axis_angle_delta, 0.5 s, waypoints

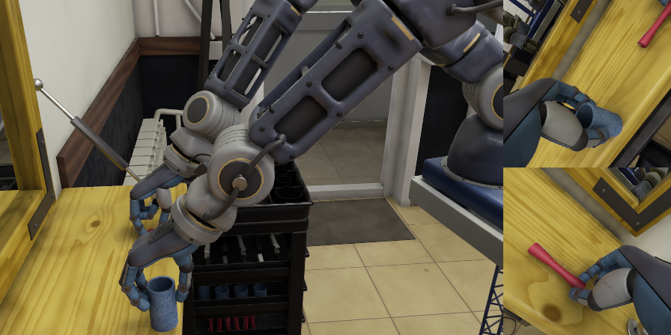R 805 -227 14, 5 18 -98, 96 -28 0, 3, tips 13 29 104, 13 53 105, 5 37 62, -8 34 55. L 821 -17 48, 0 1 -100, -93 37 0, 30, tips 13 -17 104, 18 -60 106, 3 -61 105, -10 -56 102. Camera 876 500 457, -29 -86 -42, -95 32 0

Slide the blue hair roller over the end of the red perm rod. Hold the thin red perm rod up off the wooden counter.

right position: 0.0 0.0 0.2; gripper: 0.0; thumb: 0.0 0.9 -0.2; index: 0.1 -0.9 -0.2; middle: 0.0 0.0 -0.6; ring: 0.0 0.0 -0.3
left position: 0.1 0.0 2.2; gripper: 1.5; thumb: 0.0 -0.7 -0.1; index: 0.0 0.4 -0.1; middle: 0.0 0.3 0.0; ring: 0.0 0.1 0.0
